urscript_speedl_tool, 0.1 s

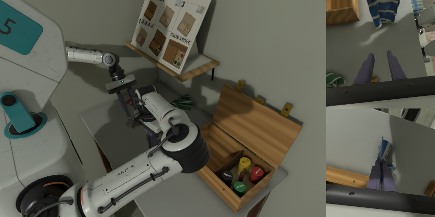R -77 673 566, 0 100 0, -68 0 73, 5. L -178 658 765, 29 87 -41, -81 0 -58, 35. Base. Camera 818, -4 64 77, 100 5 0

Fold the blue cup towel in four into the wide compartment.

speedl(in_tool([0.001, 0.001, -0.085, 0.00, 0.00, 0.00]), a=5) # right
rq_move(241) # right
speedl(in_tool([0.000, 0.000, 0.000, 0.00, 0.00, 0.00]), a=5) # left
rq_move(186) # left
set_base([0.000, 0.000, 0.00])
